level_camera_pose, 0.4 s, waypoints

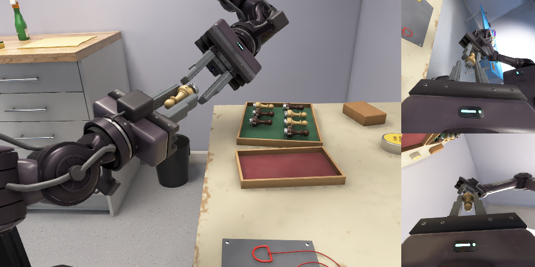R -37 157 464, 60 -12 79, -78 -31 55, 26. L -13 151 493, -58 34 -74, -62 -78 13, 31. Camera 350, -2 43 90, 100 5 0
R491539366560488579422469555026 L497538373442534426438422513031

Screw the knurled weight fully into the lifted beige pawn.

R490539366561489579427532561000 L496538373439516422492401486031
